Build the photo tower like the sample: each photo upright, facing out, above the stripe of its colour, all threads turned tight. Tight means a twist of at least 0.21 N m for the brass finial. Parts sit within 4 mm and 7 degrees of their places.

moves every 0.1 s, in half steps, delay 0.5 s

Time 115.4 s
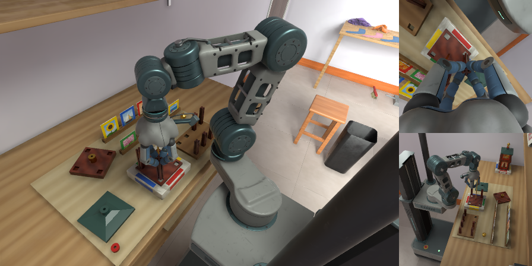C543 R481623351500600500444500417009t500488657i515500657m500516657r486500657e548542371

Ri472501482m501471481r527501482
Ri472501482m501471481r527501482
Ri472501482m501471481r527501482
Ri472501482m501470481r527501482
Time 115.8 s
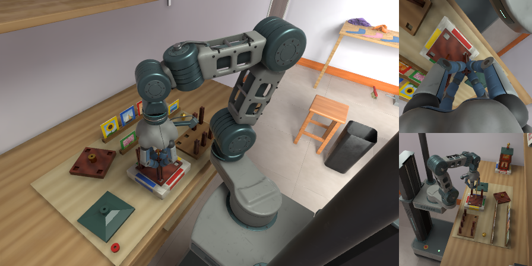C543 R480624351500600500444500417009t500488657i515500657m500516657r486500657e548542371

Ri472501482m501470481r527501482
R501502502i472501482m501470481r527501482
R503504503i472501482m501470481r527501482
R504504505i472501482m502470481r527501482
Ri472501482m502470481r527501482
R500504500i472501482m502470481r527501482
R500508500i472501482m502470480r527501482
R500510500i472501482m502470480r527501482
R500510500i472501482m502470480r527501482
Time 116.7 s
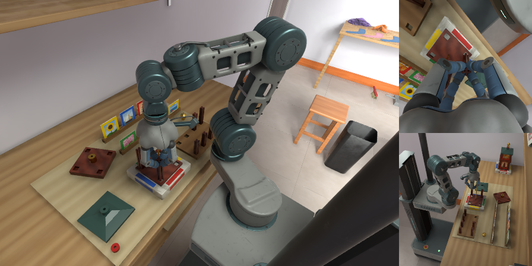C543 R481625351500600500444500417009t500488657i515500657m500516657r486500657e548542371

R500508500i472501482m502470481r527501482
R500508500i472501482m502470481r527501482
R500506500i472501482m502470480r527501482
Ri472501482m502470480r527501482
